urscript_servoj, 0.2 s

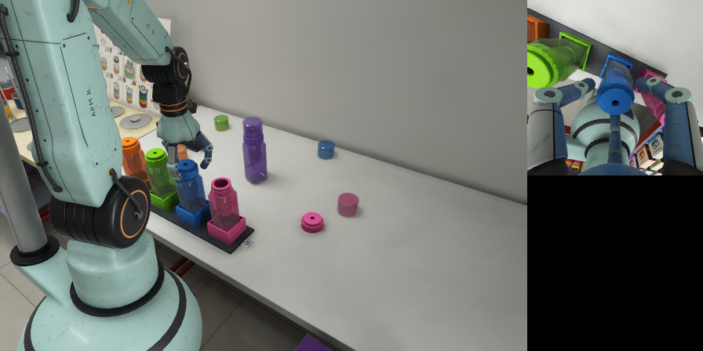R joints -21 -10 141 -4 42 120, 235 93 163, 0 0 -100, -11 -99 0, 66, tips 0 -41 146, 36 20 146, -35 20 146. Torso joints 276. Base. Camera -244 -508 671, 64 49 -59, 58 -81 -5
servoj([-0.3674, -0.1804, 2.4646, -0.0670, 0.7302, 2.0976])
rq_move(137)
set_thumb([0.000, -0.041, 0.146])
set_index([0.036, 0.020, 0.146])
set_middle([-0.035, 0.020, 0.146])
set_torso([0.276])
set_base([0.000, 0.000, 0.0000])

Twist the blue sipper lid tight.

servoj([-0.3677, -0.1817, 2.4659, -0.0681, 0.7324, 1.5753])
rq_move(136)
set_index([0.036, 0.021, 0.146])
set_middle([-0.036, 0.021, 0.146])
